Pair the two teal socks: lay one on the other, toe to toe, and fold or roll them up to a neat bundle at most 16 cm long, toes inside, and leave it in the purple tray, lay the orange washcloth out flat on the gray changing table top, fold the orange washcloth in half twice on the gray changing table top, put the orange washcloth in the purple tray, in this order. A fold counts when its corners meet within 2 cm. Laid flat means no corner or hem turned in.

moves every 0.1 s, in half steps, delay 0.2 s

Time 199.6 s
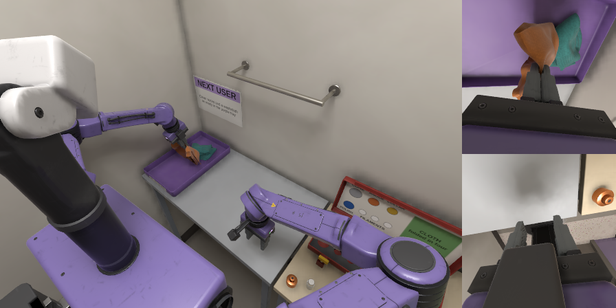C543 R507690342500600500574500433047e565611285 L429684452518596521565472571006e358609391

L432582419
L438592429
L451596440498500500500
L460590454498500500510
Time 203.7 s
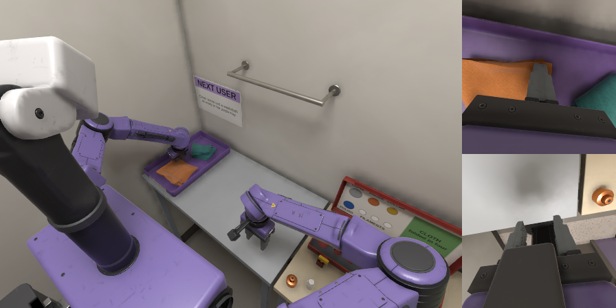C543 R507690342500600500574500433047e565611285 L413708464462586534567500574000e382611402

L483498511519500521500
L483498511517500519500
L484500509513500515500
L486500509
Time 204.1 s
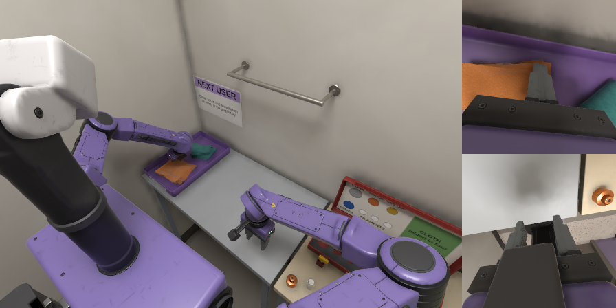C543 R507690342500600500574500433047e565611285 L411708466453578542567500574000e385611403

L486502509
L488502509
L488502509
L488500509
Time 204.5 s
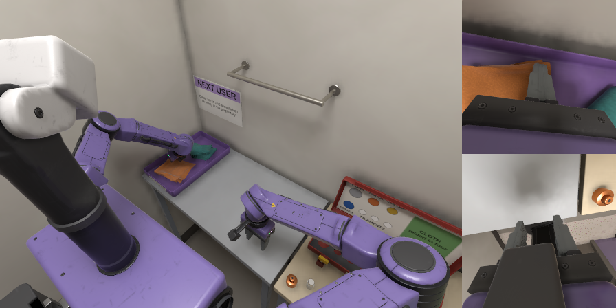C543 R507690342500600500574500433047e565611285 L409708467451575544567500574000e386612403

hold
hold
hold
L498502502
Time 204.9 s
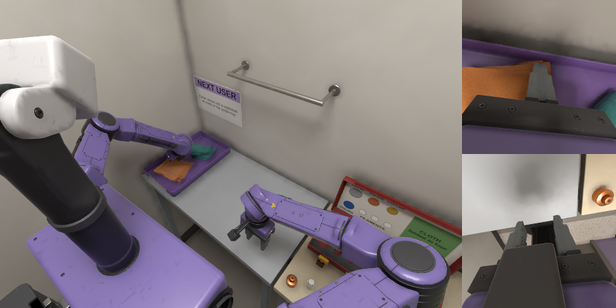C543 R507690342500600500574500433047e565611285 L408708468451575544567500574000e386612403

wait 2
L504480496496506500510e484494497
L509462490490514501516e468484492
L515454481476530501500
L521462473460546502513
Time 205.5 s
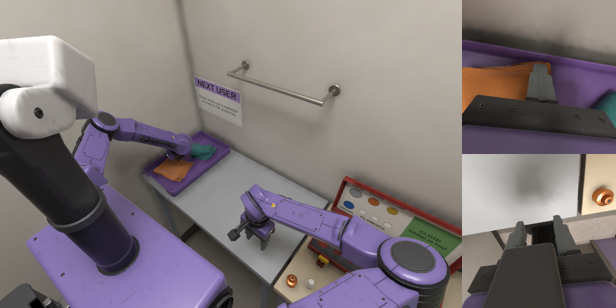C543 R508690342500600500574500433047e565611285 L408707468451576544568501574015e384611403

L524472467450558503500
L526478465446564503513
L526484465446566501500
L524486467448568499512e461504486
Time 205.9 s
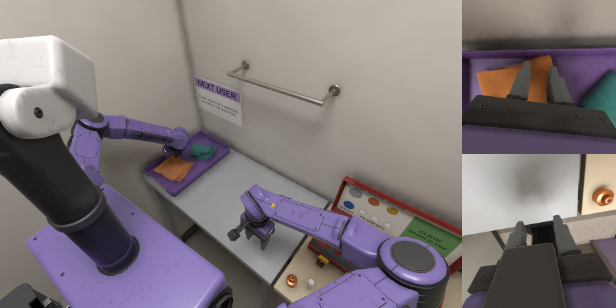C543 R507690342500600500574500433047e565611285 L411701464460583538583515554041e376608400

L522492469452572494500
L521494471454574492512
L519498473455574488500
L517500475457574486512
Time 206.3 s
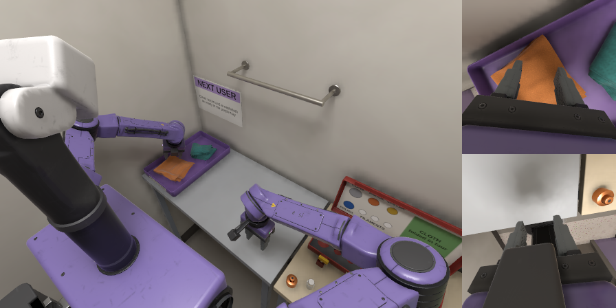C543 R507690342500600500574500433047e565611285 L415699458475594525597524509066e370609398

L515502475459574482500
L515502477461572482500
L511502483471554485500
hold
